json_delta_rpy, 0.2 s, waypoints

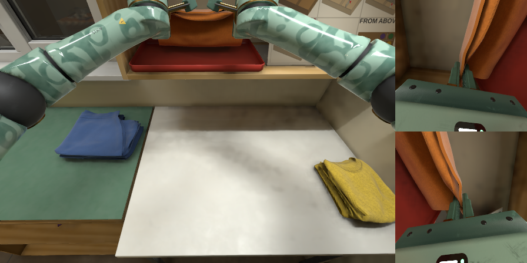R 768 -121 1245, 99 -1 -15, 15 0 99, 8. L 770 100 1242, 99 1 -16, -16 -1 -99, 9. Base. Head 0 46. Camera 152 0 1361, 70 0 -72, 0 -100 0

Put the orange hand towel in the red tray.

{"right": {"position": {"x": 17.9, "y": 0.0, "z": -6.6}, "rotation": {"roll": 0.0, "pitch": 1.0, "yaw": 0.0}, "grip": 0.06}, "left": {"position": {"x": 17.9, "y": 0.0, "z": -6.6}, "rotation": {"roll": 0.0, "pitch": 1.0, "yaw": 0.0}, "grip": 0.07}, "base": {"forward": 0.3, "left": 0.0, "turn_left": 0.0}}
